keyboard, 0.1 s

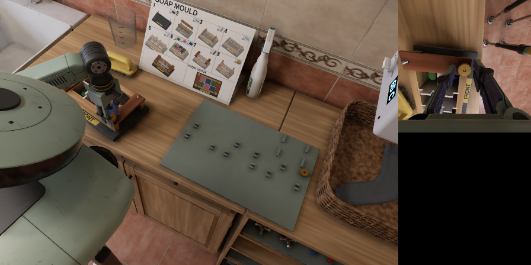R -238 808 613, 0 100 0, -49 0 -87, 38. Base. Camera 911, 6 82 57, 100 -7 0

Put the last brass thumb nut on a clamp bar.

> d16 r7 s4 e1 x3
